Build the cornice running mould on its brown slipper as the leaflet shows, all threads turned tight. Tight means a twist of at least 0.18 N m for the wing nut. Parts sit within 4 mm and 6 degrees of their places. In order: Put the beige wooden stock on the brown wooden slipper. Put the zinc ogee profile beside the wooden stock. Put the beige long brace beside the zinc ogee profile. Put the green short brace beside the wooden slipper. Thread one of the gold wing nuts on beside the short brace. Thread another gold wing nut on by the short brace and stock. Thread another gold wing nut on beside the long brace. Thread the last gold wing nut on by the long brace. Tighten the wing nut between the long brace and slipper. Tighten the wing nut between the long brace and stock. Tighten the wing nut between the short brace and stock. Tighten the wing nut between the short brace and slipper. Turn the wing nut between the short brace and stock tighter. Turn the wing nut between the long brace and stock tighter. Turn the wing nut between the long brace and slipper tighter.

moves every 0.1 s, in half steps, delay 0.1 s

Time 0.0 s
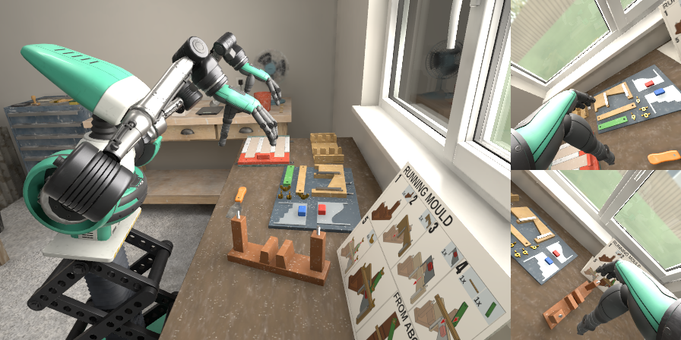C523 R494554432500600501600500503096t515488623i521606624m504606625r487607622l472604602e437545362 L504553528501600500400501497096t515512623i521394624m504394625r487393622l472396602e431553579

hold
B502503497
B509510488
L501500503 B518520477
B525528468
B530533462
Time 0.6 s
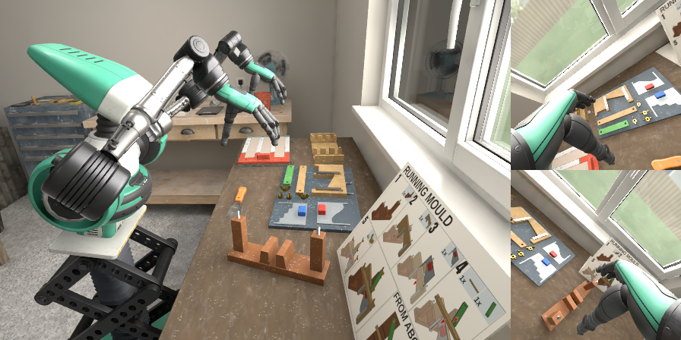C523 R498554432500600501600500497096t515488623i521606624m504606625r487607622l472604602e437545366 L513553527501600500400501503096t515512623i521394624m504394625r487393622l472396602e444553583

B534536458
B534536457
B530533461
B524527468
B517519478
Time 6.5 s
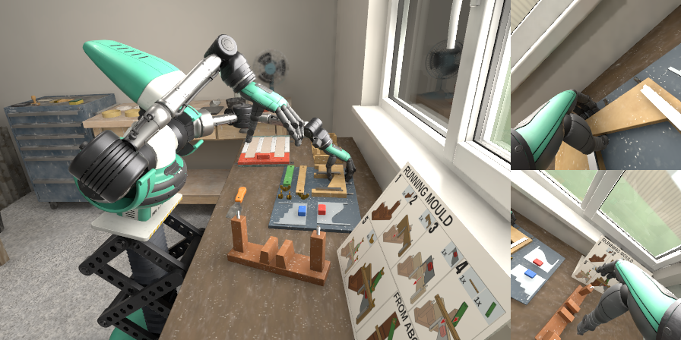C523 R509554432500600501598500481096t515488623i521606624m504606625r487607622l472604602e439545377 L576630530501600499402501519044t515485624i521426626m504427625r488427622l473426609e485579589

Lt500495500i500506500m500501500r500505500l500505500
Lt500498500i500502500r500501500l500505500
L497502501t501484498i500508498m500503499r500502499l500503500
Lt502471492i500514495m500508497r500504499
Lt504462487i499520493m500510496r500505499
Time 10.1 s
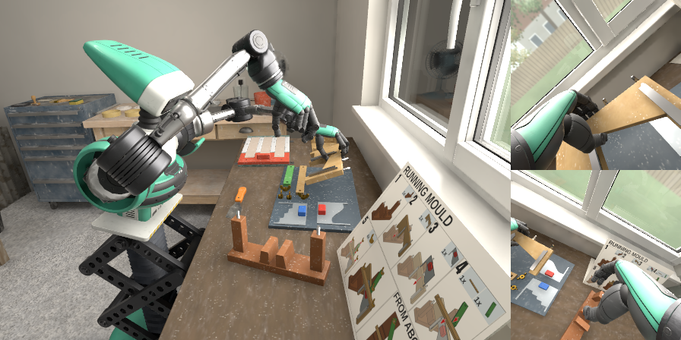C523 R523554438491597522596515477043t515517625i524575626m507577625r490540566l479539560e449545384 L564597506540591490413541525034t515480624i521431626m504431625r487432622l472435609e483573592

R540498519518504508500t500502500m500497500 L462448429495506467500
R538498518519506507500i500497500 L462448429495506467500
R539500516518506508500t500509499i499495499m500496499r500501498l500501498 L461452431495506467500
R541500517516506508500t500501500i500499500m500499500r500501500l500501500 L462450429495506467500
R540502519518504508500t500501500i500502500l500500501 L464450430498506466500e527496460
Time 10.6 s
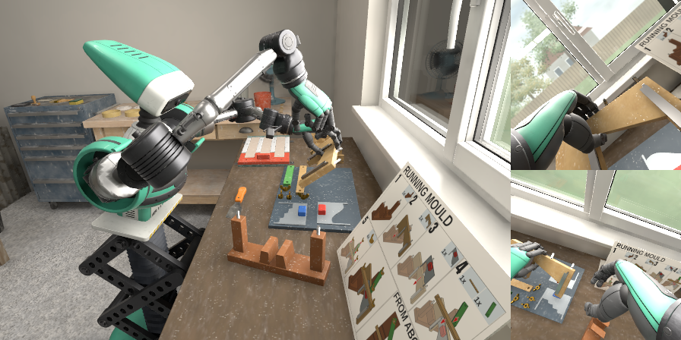C523 R534554444484591538593527476033t515523624i523570625m506572625r490540565l478540559e457546391 L555583488565574484431567527034t514481624i521431625m504431625r488432622l472435609e488574586

R540502519518504508500t500498500r500500501l500499501 L464450430498504466500e530492454
R539502516518504508500t500499500 L462450429498504466500e531494448
R539502516515506509500 L464454430498504466500e530498445
R536502517515506509500 L469454435497504468500e525494446
R528506515513504506500 L473462448499504473500
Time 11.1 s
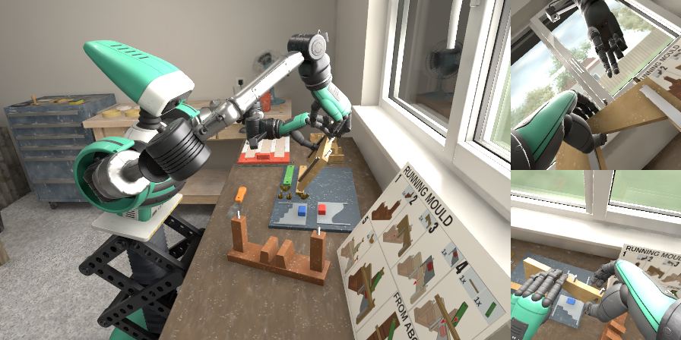C523 R544554449478582553589539478037t515521624i524573625m507573625r490540566l478539560e464547400 L547569469584550480456585528034t514481624i521431625m504431625r488432622l472435609e495572572

R522508510509502504500 L480472462500502480500
R511504505505502503500 L488484479
L494494493499500497500
hold
hold
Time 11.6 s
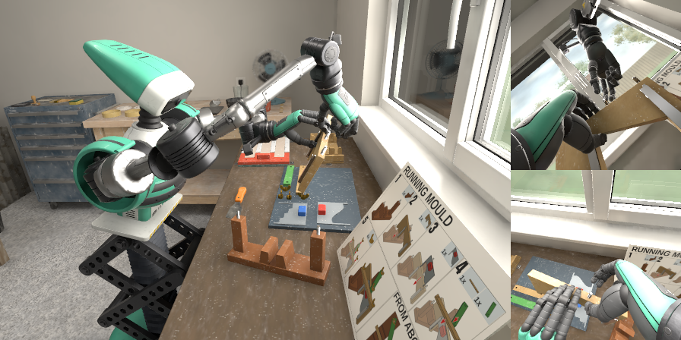C523 R548555450477579557588542478037t515521624i524573625m507573625r490540566l478539560e466548403 L544566464588543479464589528034t514481624i521431625m504431625r488432622l472435609e497572567

L499498502
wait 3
R497496501
hold
Lt502463487r500506498
hold
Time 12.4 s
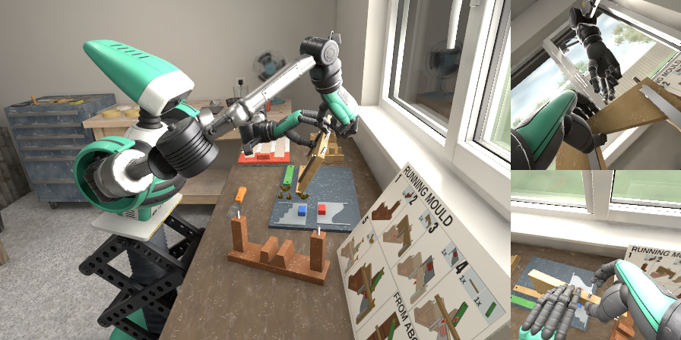C523 R547555450477579557588542478037t515521624i524573625m507573625r490540566l478539560e466547402 L544566464588543479464589528034t514481624i521431625m504431625r488432622l472435609e497572567

R498508504503500499500
R495522511504502500500
R493532515506502501500
R492532518504502500500
R492530518504502500500
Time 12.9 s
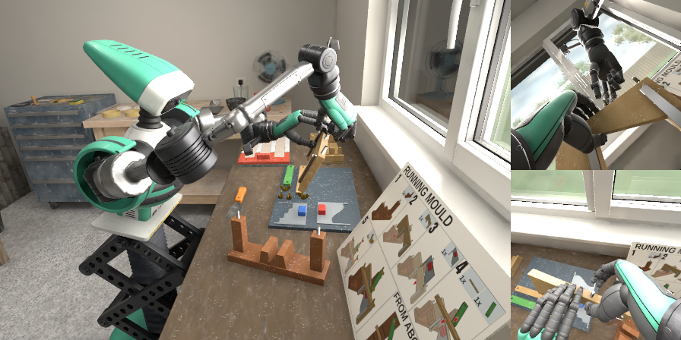C523 R547560453477577560588542479037t515521624i524573625m507573625r490540566l478539560e465551398 L544566464588543479464589528034t514481624i521431625m504431625r487432621l472435609e497572567

R491526520
R491524520
R491524520
R492518516
hold
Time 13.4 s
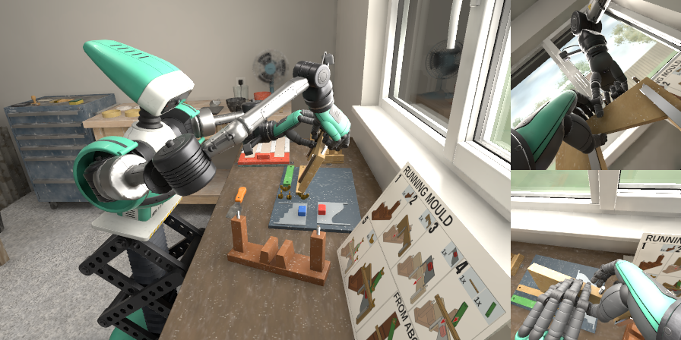C523 R545567458478576561588542478037t515521624i524573625m507573625r490540566l478539560e465554396 L544566464588543479464589528035t514482624i521432625m504432625r487432621l472435609e497572567

Li499519494m501509497r500505499
Rt500503500i500497500m500497500
Rt500505500i500495500m500495500
Ri500495500m500495500
Rt500504500i500495500m500495500 Lt504461487r501506498
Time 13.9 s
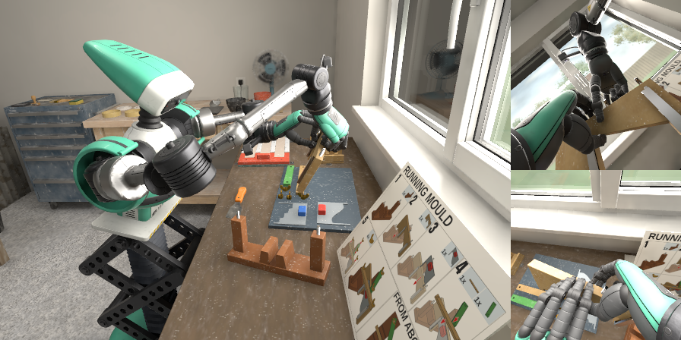C523 R544567458478576561588543478029t515525624i524569625m507569625r490540566l478539560e465554396 L544566464588543479464589528035t513482624i521433625m504432625r487432622l472435609e497572567

Rt500504500i500495500m500495500
Rt500504500i500495500m500495500
Rt500504500i500495500m500495500
Rt500504500i500495500m500495500
Rt500504500i500495500m500495500 Lt505461487r500505499
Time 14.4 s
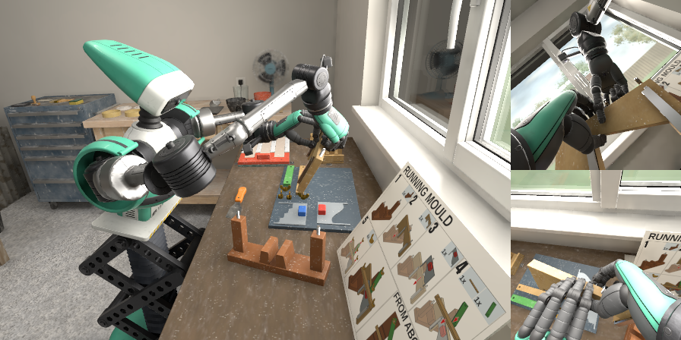C523 R544567458478576561588543478017t515530624i524562626m506562625r490540566l478539560e465554396 L544566464588543479464589528035t513482624i521433625m504432625r488432621l472435609e497572567

Rt500499500i500494500m500499500
Rt500507498i499496499m500496498
Rt502521493i498491496m499490495r500500498l501501498
Rt504534485i497485493m499485492r500500497
Rt504535484i497483493m499484492l501501497
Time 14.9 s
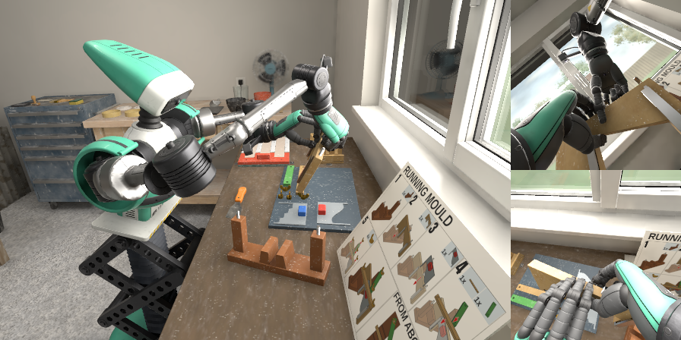C523 R544567458478576561588543478012t515532624i523559625m506559625r490541564l479539558e465554396 L544566464588543479464589528035t513482624i521432625m504432625r487432622l472435609e497572567

Rt504535484i497483493m499484492r500500497
Rr500500497l500500498 Lt506461487r500506498
Rt503528489i498486495m498487494l500500498
Rt502526490i499487495r500500497l500500498
Rt503530487i499485494m497486493l500501498
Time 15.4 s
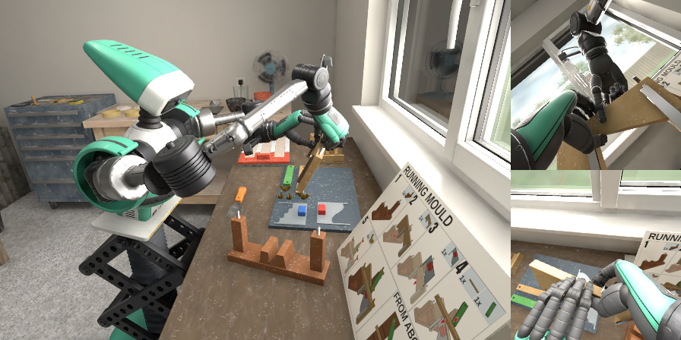C523 R544567458478576561588543479012t516532624i523559625m508559625r490541560l479540555e465555396 L544566464588543479464589528035t515482624i521432625m504432625r487432621l472435609e497572567

Rt504533485i498483493m498484493r500501497l500501498
Rt504535484m498484492l500501498
Rr500501498l500501498 Lt503470492i500514496m500506498r501503499
Rr499501498l500501498 Lt501489498i500505499m500502499r500501500
Lt500501500i500499500m500499500r500499500l500499500
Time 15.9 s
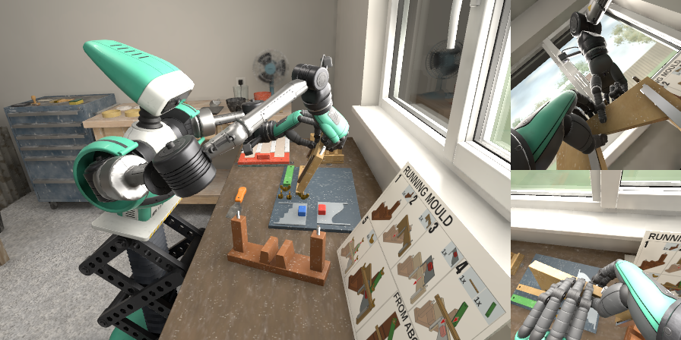C523 R544567458478576561588543478011t515532624i524559625m504559625r490542557l478541552e465555396 L544566464588543479464589528035t515482624i521432625m504432625r487432621l472435609e497572567

Lt500501500r500498500l500498500
Rt503528488i497486494m502487494r500501499 Lt500501500i500498500m500498500r500497500l500497500
Rt503525490i497488495m502489495 Li500497500m500497500r500497500l500497500
Lt500502499i500494500m500494500r500494500l500493500
Lt501505499i500489500m500489500r500489500l500484500
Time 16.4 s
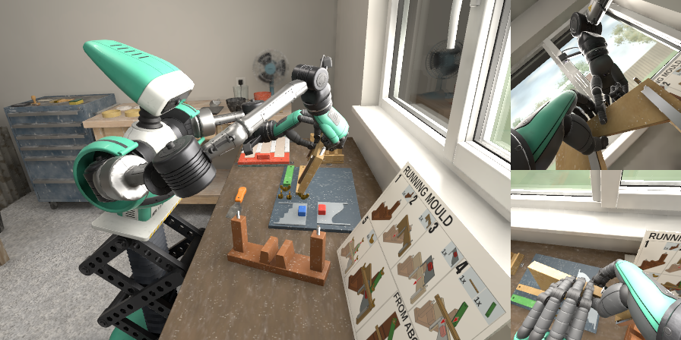C523 R544567458478576561588543478012t515532624i523559625m506559625r490543556l478542551e465555396 L544566464588543479464589528043t514487625i521430625m504429625r487429621l472432609e497572567

Lt501504499
R498498499 Lt501501500i500494500
Lt500498501
Lt500497501l500499500
L497498501
L488494503
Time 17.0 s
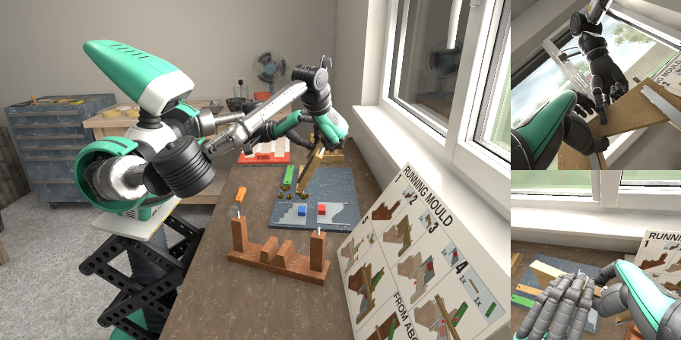C523 R544568458478576561588543478012t515532624i523560625m506559625r490543556l478542551e465555395 L544566464588543479464589528055t515489624i521419625m504419625r487419621l472416609e497572567

L472488507
L463482509501500498500
L460480510e497484507
L463480509
L468484507
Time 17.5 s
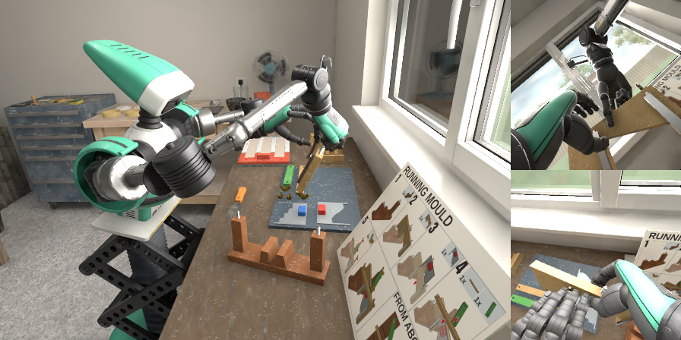C523 R544568458478576561588543478012t515532624i523560625m506559625r490543556l478542551e465555395 L537562466588542479464589528054t515488625i521419625m504419625r487419621l472416609e497570568

L480490504
hold
hold
hold
R488506483497500496500
R473514463494502493500
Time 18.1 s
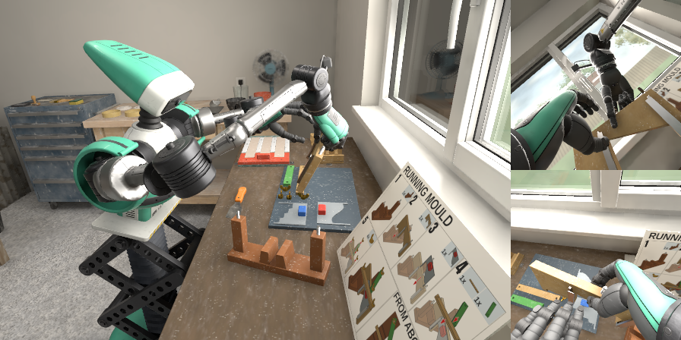C523 R544568458478576561588542478012t515532624i523560625m506559625r490543556l478542551e465555395 L533560467588542479464589528054t515488625i521419625m504419625r487419621l472416609e496569569

R458522439493504490500e448512432
R447526425492504488500e432514422
R439530419491504487500t502526490i498486495m499488495
R437532418491504487500t501525490i498487495
R439530419491504487500t502528488i498485494m499487494
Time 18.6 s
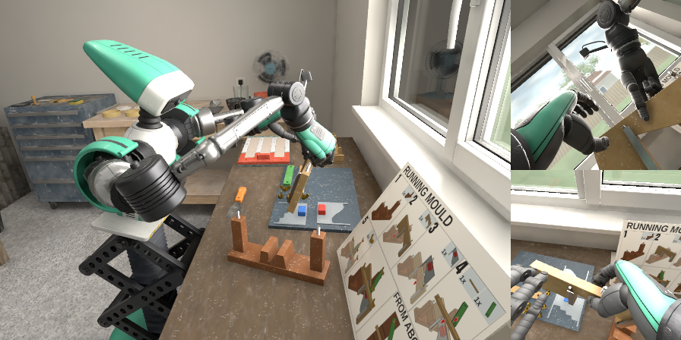C523 R533574442488582556591532473012t516532624i523560625m506559625r490543556l478542551e451559379 L533561467588542479464589528054t515488625i521419625m504419625r487419621l472416609e496569569

R439530419490504489500t502531486i498483493m499485493
R437530418488504488500t503534484i497482492m499483492
R437532418489504486500
R436530419491504487500t504534484
R436532419491504487500t503527489i499485495m500487494
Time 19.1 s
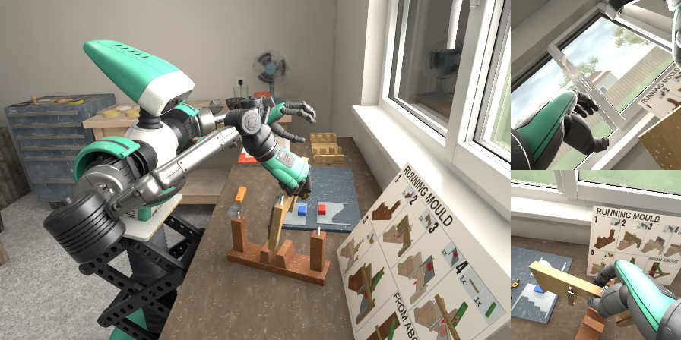C523 R516585418503589546593515465011t515533624i522560625m506559625r490543556l478542551e420569363 L533560467588542479464589528054t515488625i521419625m504419625r487419621l472416609e496569569

R437530422491504487500t502524491i500487495m500489495
R439530427491504487500
R450526441493504490500
R465522457496502494500
R481512478
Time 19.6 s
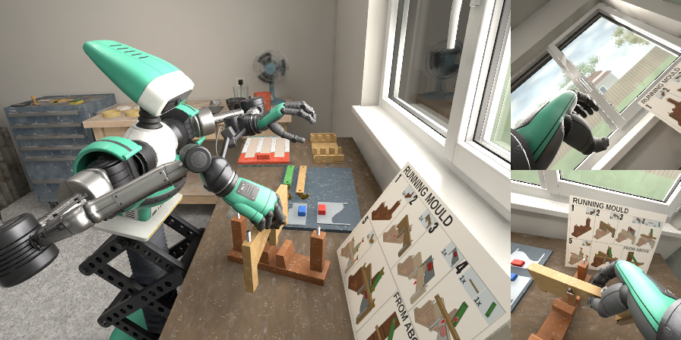C523 R501593400515591539592502461012t515532624i524559625m507559625r490543556l478542551e394575363 L533560467588542479464589528054t515488625i521419625m504419625r487419621l472416609e496569569

R494504493498500499500
hold
hold
R498496499499504502500
R498496499499508502500
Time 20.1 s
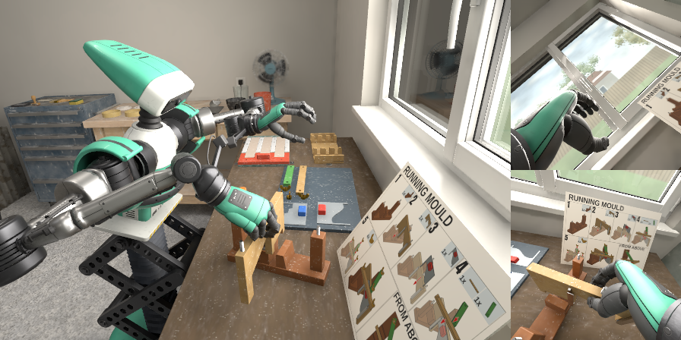C523 R500594398515591538592501461012t515532624i524559625m507559625r490543556l478542551e392575363 L533560467588542479464589528054t515488625i521419625m504419625r487419621l472416609e496569569

R500496500499508502500t503526490i498489496
R500496500497508501500
R500498500497506501500
hold
hold
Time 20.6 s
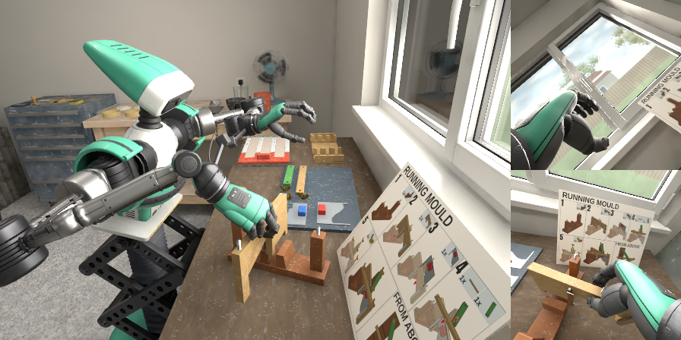C523 R500594397517592535589501455012t515532624i524559625m507559625r490543556l478542551e393575363 L533560467588542479464589528054t515488625i521419625m504419625r487419621l472416609e496569569

hold
R497510501500498500500
R497524501
R497530501503498499500
R498530499
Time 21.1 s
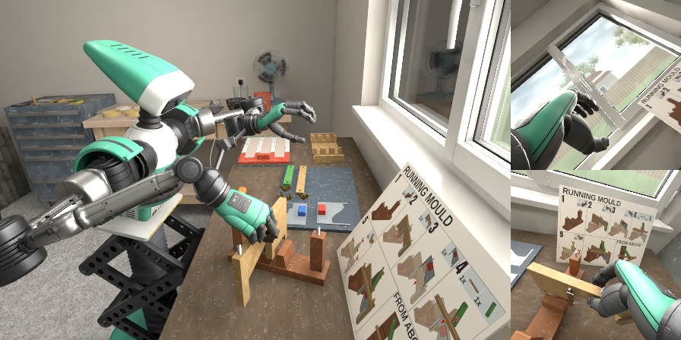C523 R500599398516592535590501456012t515532624i524559625m507559625r490543556l478542551e392575363 L533560467588542479464589528054t515488625i521419625m504419625r487419621l472416609e496569569

R498530499
R499528502
R499516502
hold
hold
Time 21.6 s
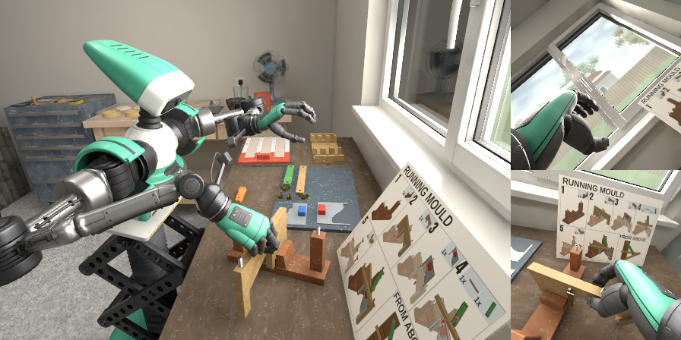C523 R500605398516592536590502456012t515532624i524559625m507559625r490543556l478542551e390575363 L533560467588542479464589528054t515488625i521419625m504419625r487419621l472416609e496569569

hold
Rt504526490i498488495
R498502499
R500508500
R500514500
R500516500
R497518501
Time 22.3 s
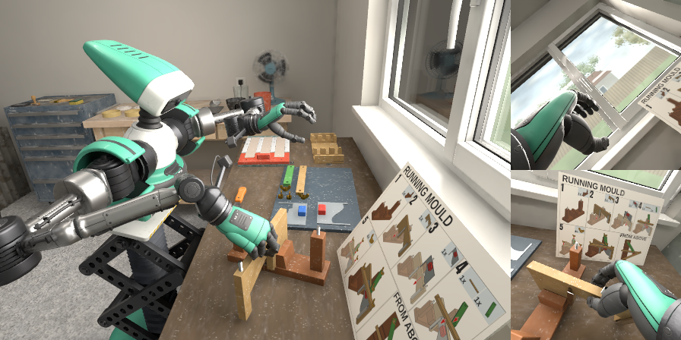C523 R500607397516592536590501456012t515532624i524559625m507559625r490543556l478542551e390575363 L533560467588542479464589528054t515488625i521419625m504419625r487419621l472416609e496569569

R499522502t504527489i497487495m499487494e498506499
R500524504t505530487i497486495m499486493e501508498
Rt505534484i497484493m498484492
Rt505535483i497483493
Rt504534484m499483492
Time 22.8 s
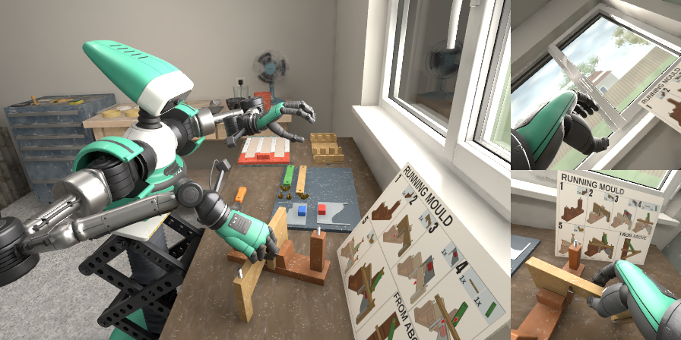C523 R499608397518592536590500456011t516532624i524559625m505559625r490543556l478542551e389576364 L533560467588542479464589528054t515488625i521419625m504419625r487419621l472416609e496569569

hold
R500512504
R500502504499500502500
R499494502496498500500
R497488496493498501500
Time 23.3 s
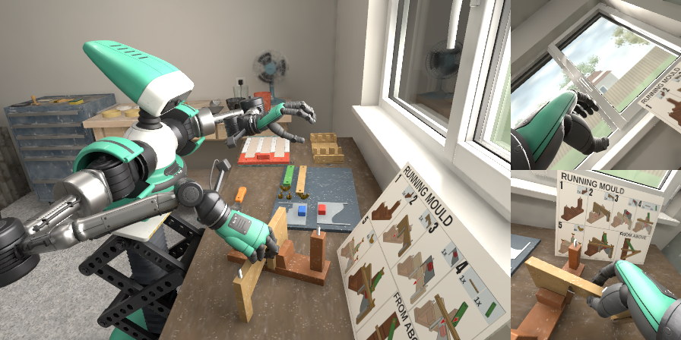C523 R499608397517592535590500456011t516532624i523559625m510559625r490543556l478542551e389576364 L533561467588542479464589528054t515488625i521419625m504419625r487419621l472416609e496569569

R496486494495500502500t503531486i498484494m495484492
Rt502524491i499488496m496487494
hold
hold
hold
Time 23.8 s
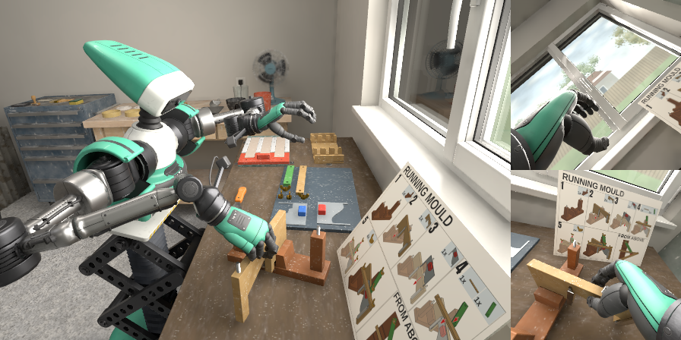C523 R499606396516593532590500456012t515532624i524559625m507559625r490543556l478542551e389576364 L533560467588542479464589528054t515488625i521419625m504419625r487419621l472416609e496569569

R498500499504498495500
R495504496508498493500
R495506497507498494500
R499504502504500495500
R502500505501500498500
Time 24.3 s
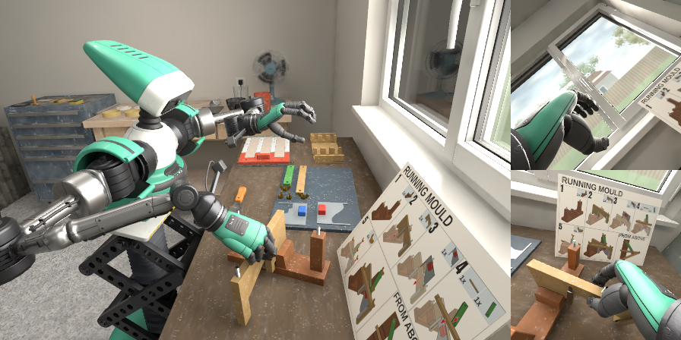C523 R498608395519591536590498457012t516532624i524559625m507559625r490543556l478542551e386577364 L533560467588542479464589528054t515488625i521419625m504419625r487419621l472416609e496569569

R503500508497500501500
R505500509494500504500
R505504509491500505500
R501510507492500503500
R499516506
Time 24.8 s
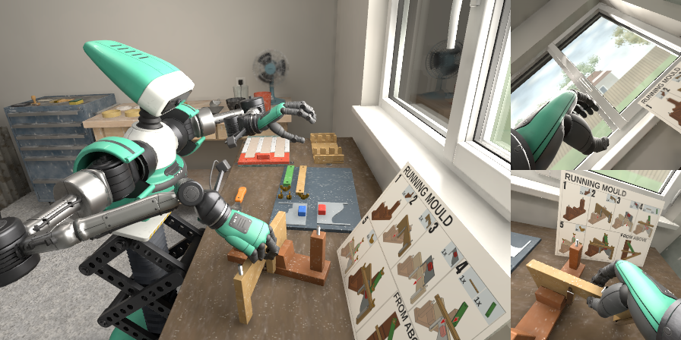C523 R500609397517593532590498457012t516532624i524559625m507559625r490543556l478542551e389576364 L533560467588542479464589528054t515488625i521419625m504419625r487419621l472416609e496569569

R499510502
R500502500
hold
Rt503526490i497488495
Rt503520493i498491496m498491495
Rt501507498i499497499m499497499
R498500499500500500500t500499500i501500500m500501500
Rt500499500i501501500m501501500
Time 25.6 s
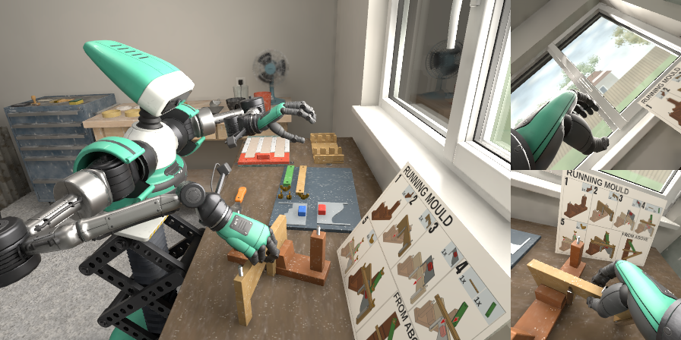C523 R500611398517594531590498457014t516530624i524560625m507560626r490543556l478542551e389576363 L533560467588542479464589528054t515488625i521419625m504419625r487419621l472416609e496569569

Rt500498500i500502500m501502500
Rt500498500i500502500m500502500
Rt500495500i500506500m500506500r500499501l500499501
Rt500491500i500511500m500511500r500499502
Rt499493500m499509500r500499505l501498505
Rt499497500r500499505l501499504
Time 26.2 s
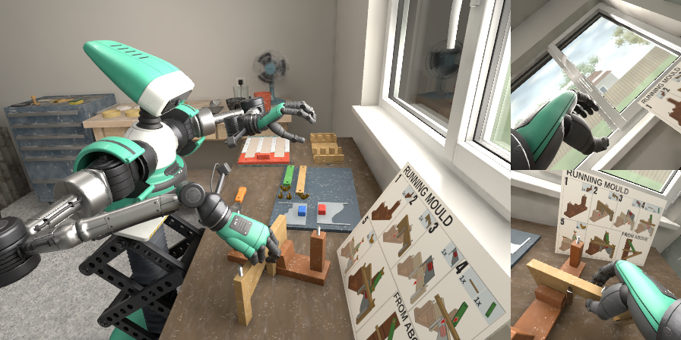C523 R499611398517594531590498457031t516523624i524569625m507569626r490542557l478541552e389576364 L533560467588542479464589528054t515488625i521419625m504419625r487419621l472416609e496569569

Rr500499509l501499506
Rr500499508
R500500500r500500509l500499504
R502488501
R502472501
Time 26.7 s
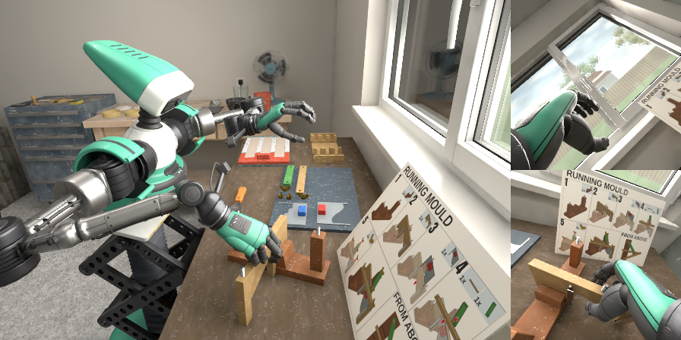C523 R499610397517594531590498457036t515521624i524572625m506572626r490540568l479539559e390576363 L533560467588542479464589528054t515488625i521419625m504419625r487419621l472416609e496569569

R502450501r500500501
R500438500r500500498
R500442500
R500456500r500500498
R500476500r500500498
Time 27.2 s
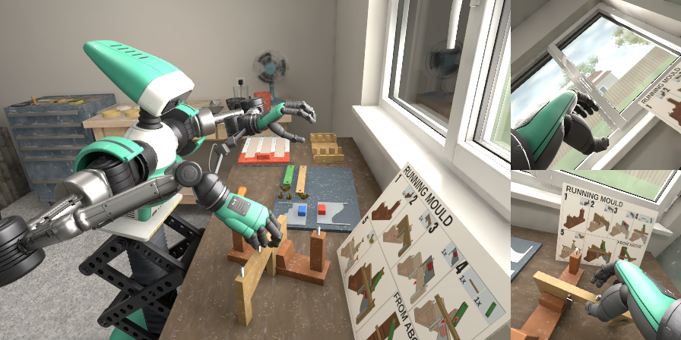C523 R500598398517593531590498457036t515521624i524572625m506572626r490541569l478539560e392575363 L533560467588542479464589528054t515488625i521419625m504419625r487419621l472416609e496569569

hold
Rr500500498
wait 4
R500502500
hold
R500500500
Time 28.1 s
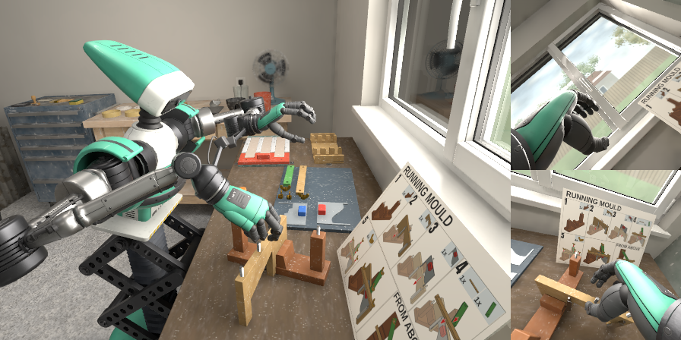C523 R500595398517593531590498457036t515521624i524572625m506572626r490541566l478539560e393575363 L533560467588542479464589528054t515488625i521419625m504419625r487419621l472416609e496569569

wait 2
Li500498500
Lt500505501i499492501m500510497r501506499l500501500
Lt500514501i497484501m501529480r501526488l503517498
Lt500520499i495480499m502535460r502538468l506539484
Lt500518497i496484497m502524456r502532453l506542462
Lm501509474r502515462l504525457
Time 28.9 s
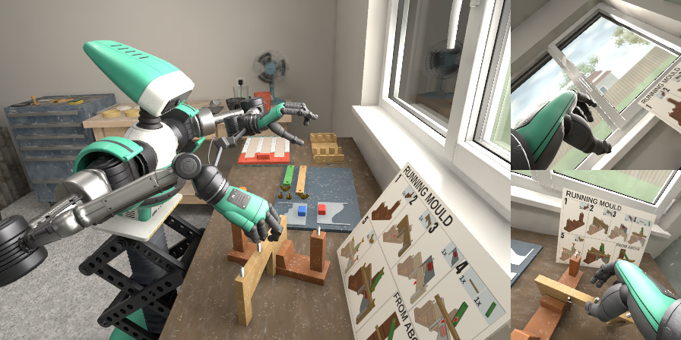C523 R500596398517593531590498457036t515521624i524572625m506572626r490541566l478539560e393575363 L533560467588542479464589528061t515501626i518403626m505448604r488445608l475436606e496569569

Li499497499m500502491r501503481l501506469
Lm500500496l500500489
Lt500501500r500500498l501500498
Lr500499496l500499497
Ll500499497
